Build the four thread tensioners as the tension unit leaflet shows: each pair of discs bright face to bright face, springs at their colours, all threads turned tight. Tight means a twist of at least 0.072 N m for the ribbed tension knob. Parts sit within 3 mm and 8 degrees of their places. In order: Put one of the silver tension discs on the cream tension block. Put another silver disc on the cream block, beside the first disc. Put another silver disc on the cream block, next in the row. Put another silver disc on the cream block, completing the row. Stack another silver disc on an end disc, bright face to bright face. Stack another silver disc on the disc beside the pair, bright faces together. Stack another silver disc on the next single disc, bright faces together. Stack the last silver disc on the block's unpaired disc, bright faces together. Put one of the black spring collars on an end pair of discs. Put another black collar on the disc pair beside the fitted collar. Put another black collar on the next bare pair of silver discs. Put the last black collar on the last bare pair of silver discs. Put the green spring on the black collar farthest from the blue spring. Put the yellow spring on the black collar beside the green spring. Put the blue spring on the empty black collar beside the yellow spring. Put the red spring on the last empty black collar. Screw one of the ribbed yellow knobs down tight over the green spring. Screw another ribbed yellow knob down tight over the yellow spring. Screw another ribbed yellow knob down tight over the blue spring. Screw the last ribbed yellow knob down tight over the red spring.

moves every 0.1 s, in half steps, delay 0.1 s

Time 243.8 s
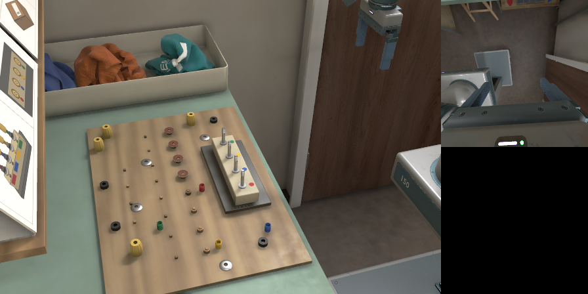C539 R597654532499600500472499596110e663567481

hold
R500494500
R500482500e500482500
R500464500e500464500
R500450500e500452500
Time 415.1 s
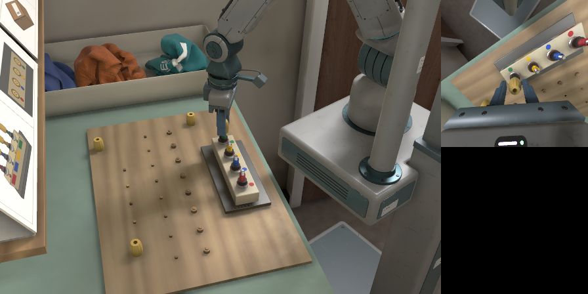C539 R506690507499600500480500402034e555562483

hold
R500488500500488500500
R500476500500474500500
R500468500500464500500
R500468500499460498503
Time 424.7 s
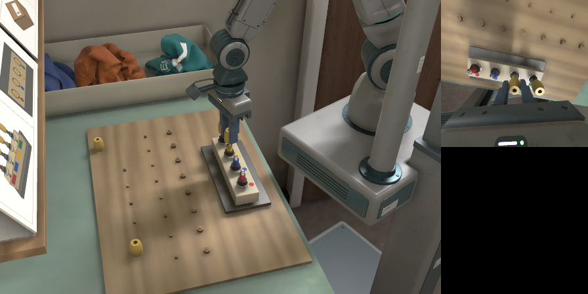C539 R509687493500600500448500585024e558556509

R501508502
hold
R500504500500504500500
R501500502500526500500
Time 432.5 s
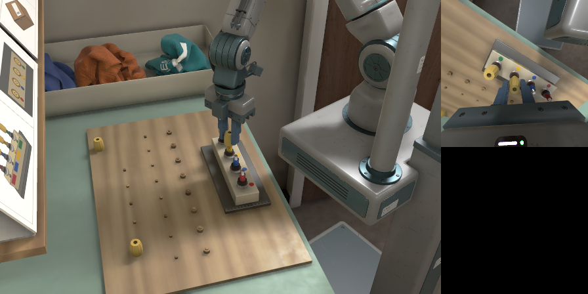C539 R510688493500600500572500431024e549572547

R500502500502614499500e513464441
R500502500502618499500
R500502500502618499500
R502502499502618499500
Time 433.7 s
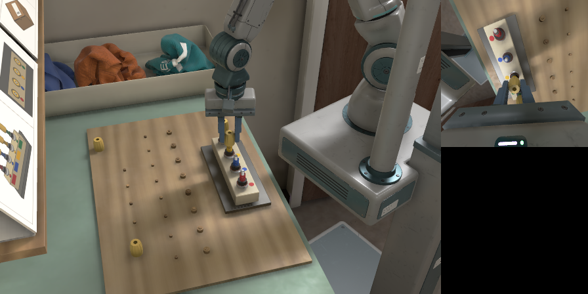C539 R509688494500600500402500517024e555559518

R500504500502620499500
R500504500502618499500
R500504500502618499500
R500504500500618500500
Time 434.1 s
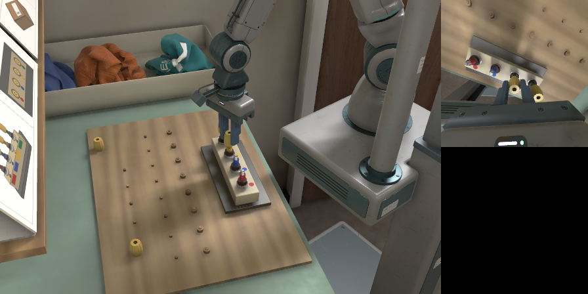C539 R510688493500600500447500584024e556557512

R500504500502620499500
R500504500502620499500
R500504500502618499500
R500504500502618499500
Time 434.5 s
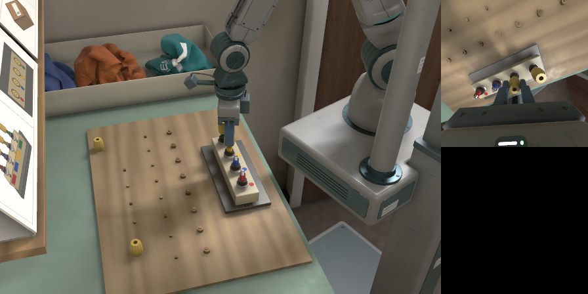C539 R510688493500600500517500599024e557557507

R501504502502618499500
R501504502502618499500
R501504502502618499500
R501504502503620498500
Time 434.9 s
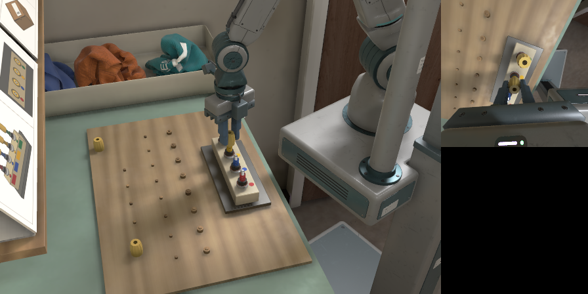C539 R510688493500600499584501555024e558557501

R501504502503620498500
R501504502503618498500
R501504502502618499500
R501504502502618499500
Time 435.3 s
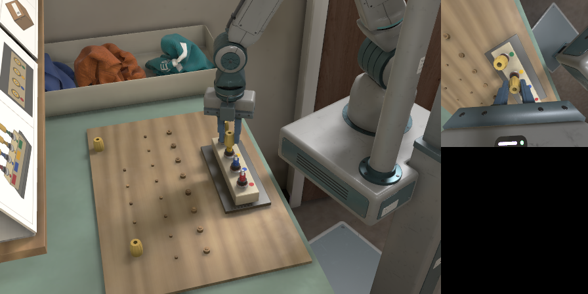C539 R509688493499600500597500475024e559557495

R501504502502620499500
R501504502502620499500
R501504502502616499500
R502504503502604499500e501512447
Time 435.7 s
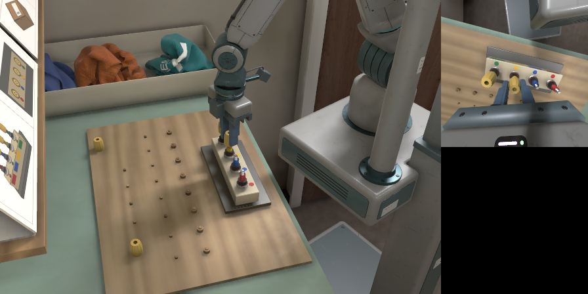C539 R509688493499600499537500407024e560558487

R502504503502586499500e504518433
R501504502502556499500
R501504502502530499510e500514464
R501504502502512499509
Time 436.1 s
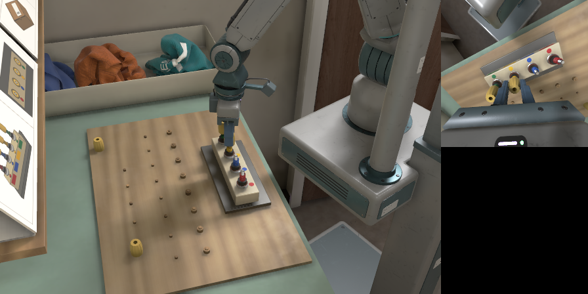C539 R509688493499600499486499401024e561560478

hold
R501502502
hold
hold
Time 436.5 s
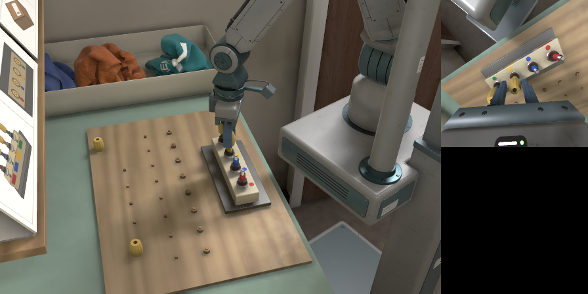C539 R510689493500600500482500402033e561561477

hold
R500500500500458500500e501502497
R500500500499416498500
R500500500499392498500
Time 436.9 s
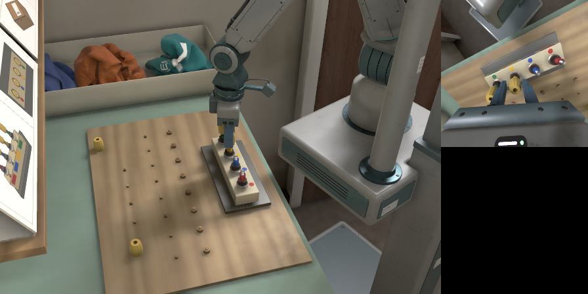C539 R510689493500600500510500400033e561561477

R501500502498386501500
R500498500498382501500
R502498499498382501500
R500500500499382498500
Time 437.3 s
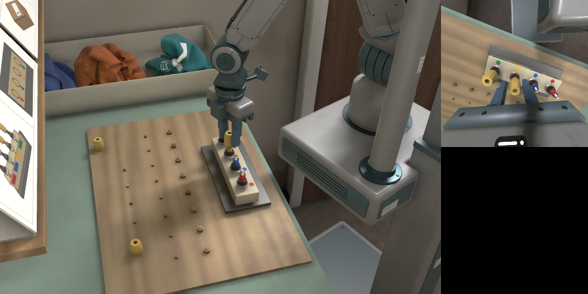C539 R509689493499600500579500438033e560559485

R501500502499382498500
R500500500498382501500
R500500500498382501500
R502500499499382498500
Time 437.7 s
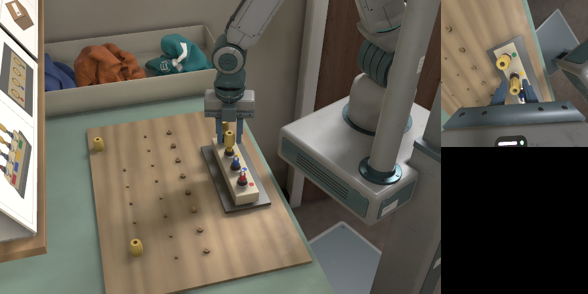C539 R510689493499600500600501506033e559558491

R500500500499382498500
R500500500497384499500
R501500502498384501500e497498524
R500498500498382501500
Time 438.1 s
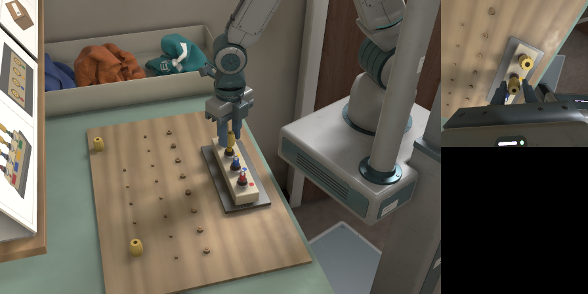C539 R510689493500600500564500577033e558557497

R501498497498382501500
R500500500499382498500
R500500500500382500500
R500500500498382501500
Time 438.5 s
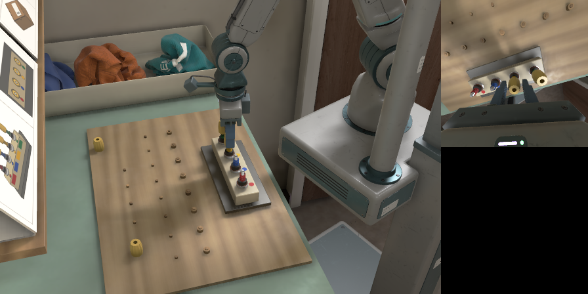C539 R509689493500600500476500597033e557557504

R500500500498382501500
R501500502497384499500
R500500500500382500500
R500500500498382501500
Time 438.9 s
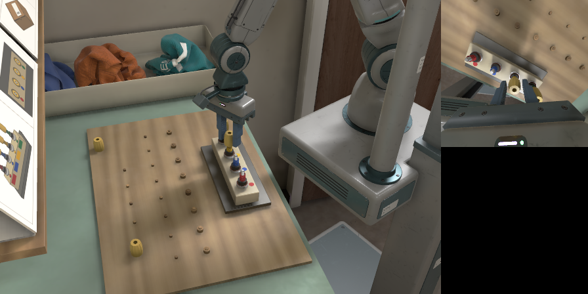C539 R509689493500600500413500549033e556557511

R502500499498382501500e495504525
R500500500500384500500
R500500500500382500500
R500498500498382501500
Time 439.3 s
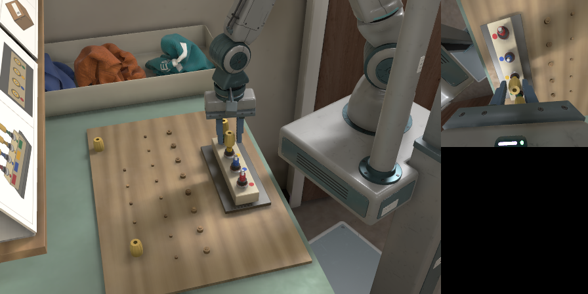C539 R510689493500600500405500469033e555558516

R501498502498382501500
R500500500498382501500
R500500500498382501500
R498500501498384501500
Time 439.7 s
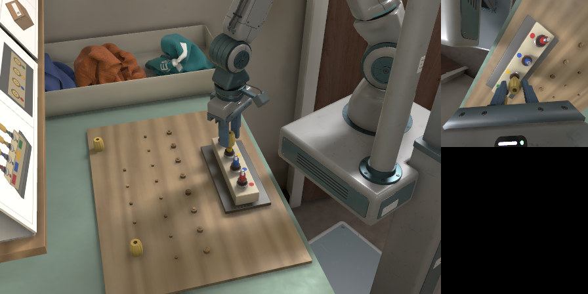C539 R509689493500600500459500409033e553560525

R503500501500384500500
R500500500500382500500
R500500500498382501500
R500500500497386499500e483538576
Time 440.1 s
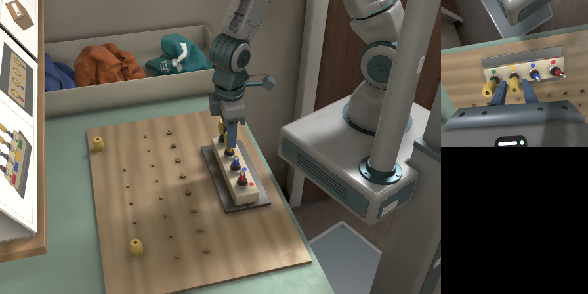C539 R509689493500600500529500404033e552563531

R502500499497398499500e477558599
R497498499498436501500e483550579
hold
hold
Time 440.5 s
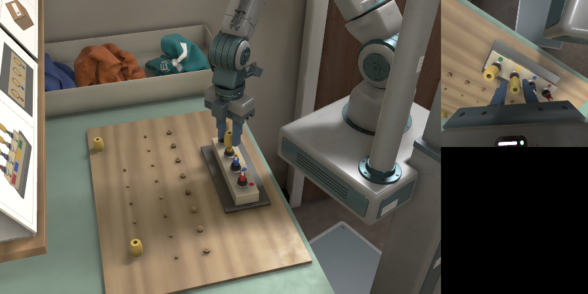C539 R509689494500600500577500437033e548572548

R502502499500500500484
hold
R501500502
hold
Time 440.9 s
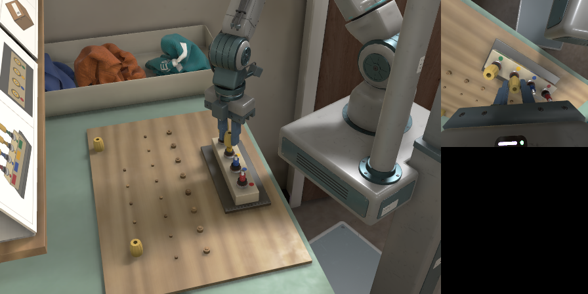C539 R509689493500600500578500437024e548572548

hold
R501500502500500500504
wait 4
R501500502502536499500e497506507
R501500502502572499500
R501500502502600499500
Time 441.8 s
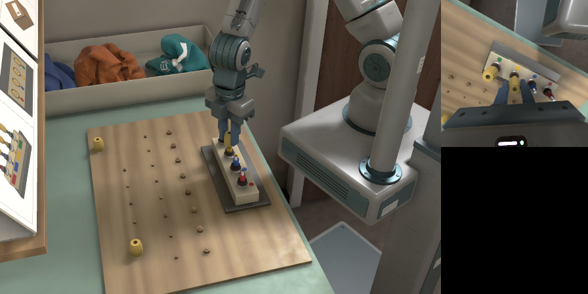C539 R509689493500600500561500421024e548572548

R503502501502612499500
R503502501502620499500e512464439
R503502501502620499500
R503502501501620497500
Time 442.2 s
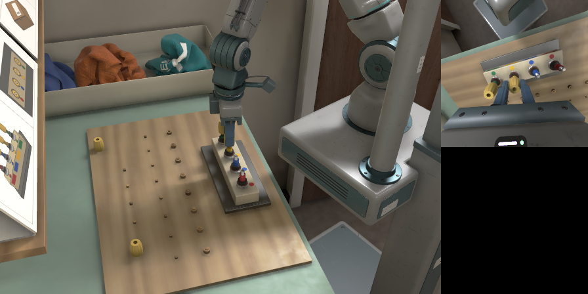C539 R509689494499600500485500401024e551565537

R503502501501620497500
R502502499501620497500
R502502499503620498500
R502502499503620498500
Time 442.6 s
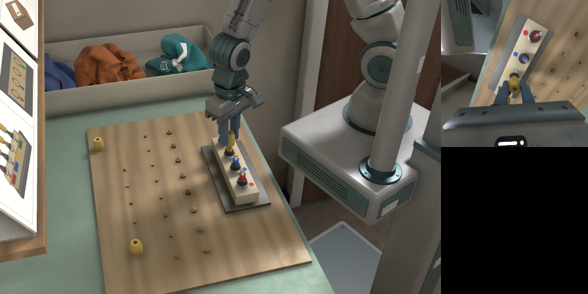C539 R509689494499600499417499445024e553561528

R502502499502620499500
R502502499501620497500
R502504499501620497500
R502504499502620499500
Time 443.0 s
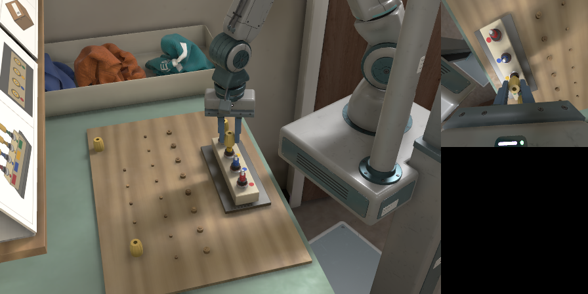C539 R510689494500600500403500525024e555559520

R500504500502620499500
R499504498502620499500
R499504498502620499500
R500504500502618499500
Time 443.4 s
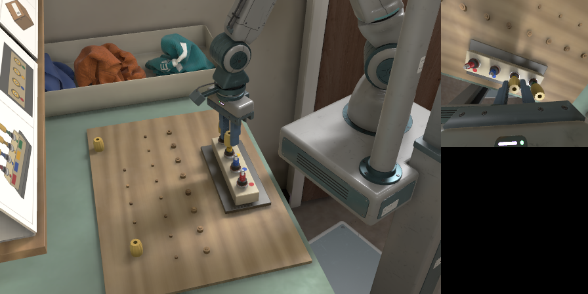C539 R510689494500600500445500583024e555558514

R500504500502618499500
R500504500502620499500
R498504501502620499500
R498504501503620501500
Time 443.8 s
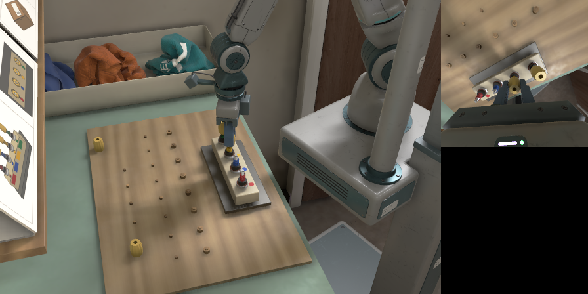C539 R510689493500600499535501594024e557557506

R498504501503620501500
R499504503503620501500
R499504503502620499500
R499504503502620499500
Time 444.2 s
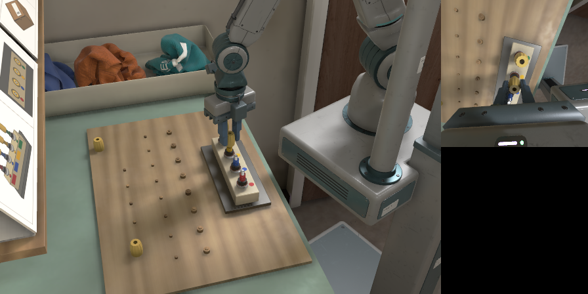C539 R510689493499600499593501537024e558557500

R499504503502620499500
R499504503503620498500
R501504504503620498500
R502504503502620499500
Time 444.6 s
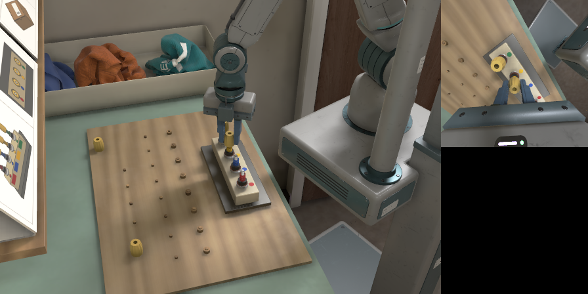C539 R509689493500600500590500456024e559557494

R502504503502620499500
R502504503502620499500
R502504503503616498500
R502504503503604498500e502512448
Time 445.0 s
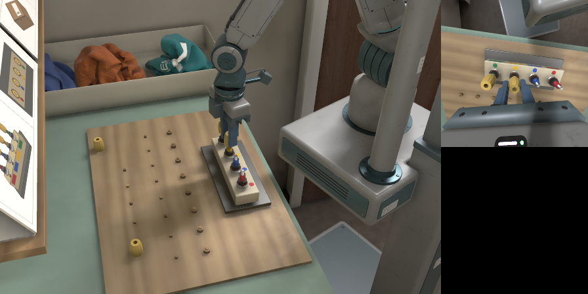C539 R509689493500600499528499404024e560558487

R502504503502586499500e505518435
R502504503503558501500
R502504503503532501510e503514462
R502504503502512499509
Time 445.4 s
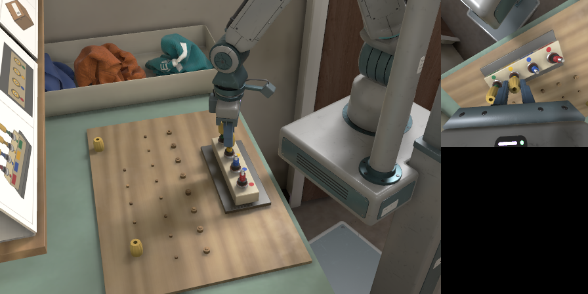C539 R510689494499600499483499401034e561561478

hold
hold
R500500500
hold
hold
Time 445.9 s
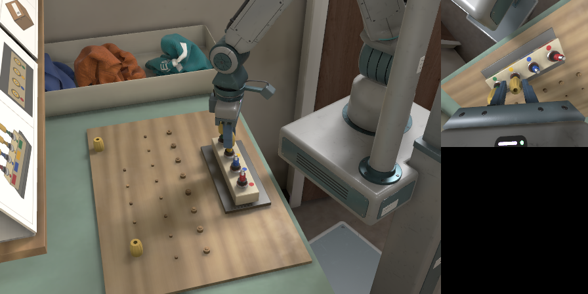C539 R510689493500600500482500402033e561561477

hold
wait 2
R500500500500472500500e501502494
R500500500500442500500
R500500500500412500500
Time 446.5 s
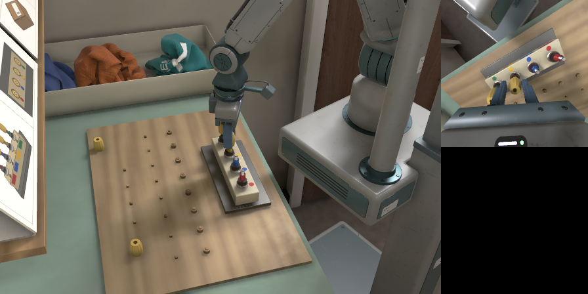C539 R510689493500600500494500400033e561561477

R501500502498394501500
R501500502497384499500
R500498500497382499500
R499498498500382500500
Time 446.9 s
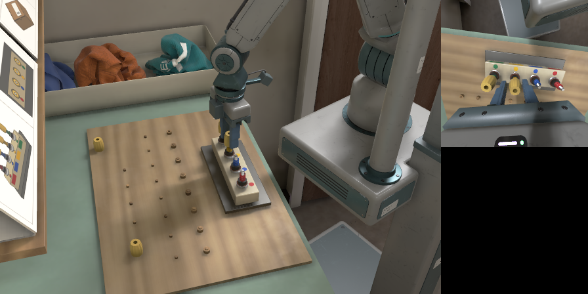C539 R510689494500600500563500422033e559559485

R500500500498382501500
R502500499498382501500
R500500500499382498500
R500500500499382498500
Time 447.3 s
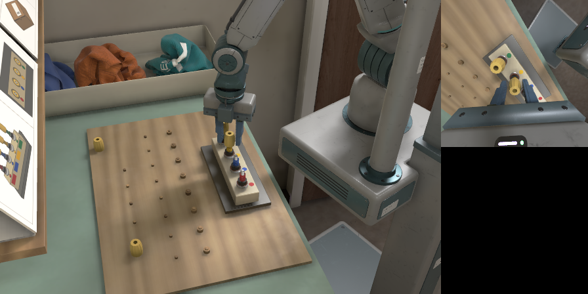C539 R509689493499600500600501494033e559558492

R500500500499382498500
R501500502498382501500
R502498499498382501500e498498526
R500500500497382499500
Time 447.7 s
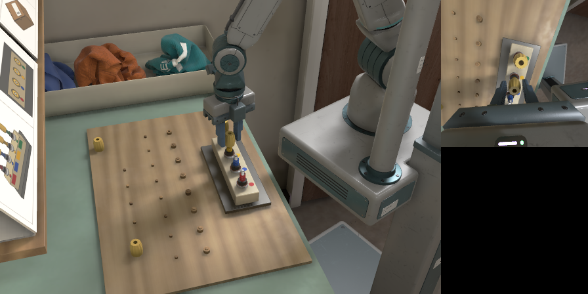C539 R510689493500600500572500569033e558557498

R500500500497382499500
R501500502498382501500
R500498500498382501500
R500500500500382500500
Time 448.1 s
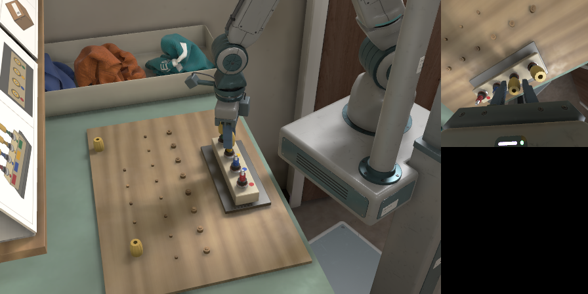C539 R510689494500600500498500600033e557557504

R500500500500386500500
R502500499498400501500
R502500499498422501500
R500500500500454500500
